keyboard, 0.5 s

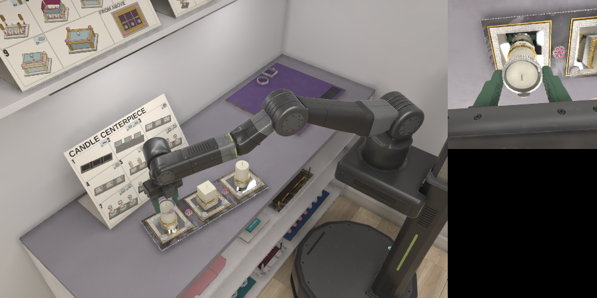R -189 986 797, 0 100 0, 80 0 60, 54. Base. Camera 1107, 0 68 73, 100 1 0

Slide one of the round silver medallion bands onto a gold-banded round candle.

> f18 x10
